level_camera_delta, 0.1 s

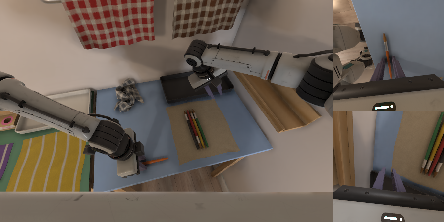R 218 493 425, 49 86 12, -84 51 -20, 25. L -90 559 146, 16 99 4, -21 0 98, 28. Base. Head 0 56. Camera 575, 0 83 56, 100 0 0

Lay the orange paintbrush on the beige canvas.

R500500500 L500500500500500500492 B500500500
